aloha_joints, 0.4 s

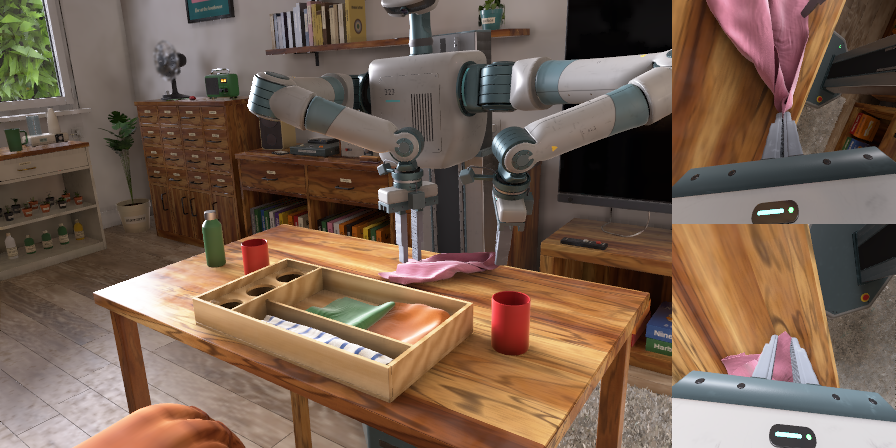R joints 96 -9 -110 106 -90 70 -130, 390 129 14, 0 1 -100, -90 44 0, 24. L joints 102 77 -121 128 101 -72 -13, 352 332 35, -26 -21 -94, -81 -49 33, 2. Torso joints 603. Base. Camera 1425 802 460, -73 -63 -28, -64 77 -6
[1.777, 1.341, -2.115, 2.242, 1.763, -1.265, -0.223, 0.01, 1.670, -0.161, -1.919, 1.854, -1.568, 1.216, -2.264, 0.19, 0.603, 0.000, 0.000, 0.000]

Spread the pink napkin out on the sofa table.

[1.777, 1.341, -2.115, 2.241, 1.763, -1.265, -0.223, 0.00, 1.669, -0.165, -1.921, 1.849, -1.564, 1.220, -2.266, 0.16, 0.603, 0.000, 0.000, 0.000]
